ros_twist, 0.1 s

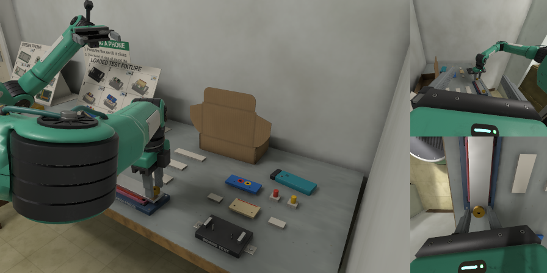R 569 -254 59, 0 -1 -100, 83 56 -1, 38. L 605 173 380, -1 -100 -8, -100 1 -2, 110. Camera 317 -842 517, 52 73 -44, 82 -57 1

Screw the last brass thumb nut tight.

right_twist: {linear: {x: -0.003, y: -0.007, z: -0.009}, angular: {x: 0.00, y: 0.00, z: 0.00}}
right_gripper: {position: 0.000}
left_twist: {linear: {x: 0.000, y: 0.000, z: 0.000}, angular: {x: 0.00, y: 0.00, z: 0.00}}
left_gripper: {position: 0.110}
